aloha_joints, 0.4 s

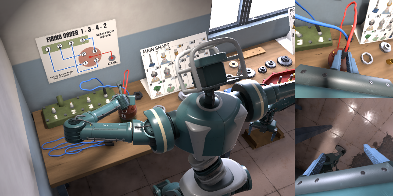R joints 48 101 -114 124 -135 35 -90, 137 -431 695, 0 0 -100, -70 -71 0, 110. L joints 103 71 -121 131 36 -40 63, 472 216 931, 70 -30 -65, -40 -92 0, 15. Torso joints 361. Base. Camera -785 543 2211, 67 -24 -70, -37 -93 -3
[1.805, 1.245, -2.106, 2.287, 0.632, -0.691, 1.103, 0.14, 0.836, 1.757, -1.992, 2.170, -2.354, 0.616, -1.565, 1.00, 0.361, 0.000, 0.000, 0.000]

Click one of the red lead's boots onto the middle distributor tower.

[1.757, 1.218, -2.098, 2.260, 0.573, -0.678, 1.146, 0.00, 0.836, 1.757, -1.992, 2.170, -2.354, 0.615, -1.565, 1.00, 0.361, 0.000, 0.000, 0.000]
